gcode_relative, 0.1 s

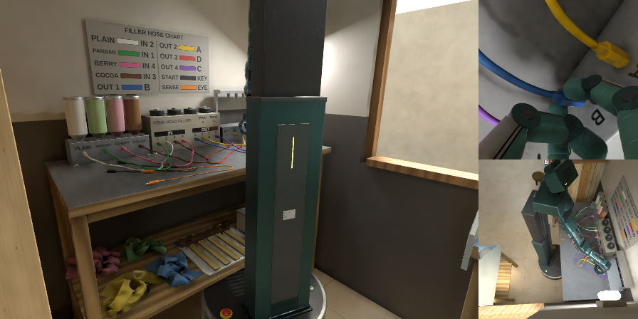R 539 -140 50, 39 14 -91, 86 30 41, 22, tips 0 29 106, 13 7 150, -12 7 150. Base. Camera -889 457 298, 90 -35 -25, -36 -93 1

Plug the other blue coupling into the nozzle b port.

G91 G1 X0.0 Y0.0 Z0.0 A0.0 B0.0 C0.0 S7.4
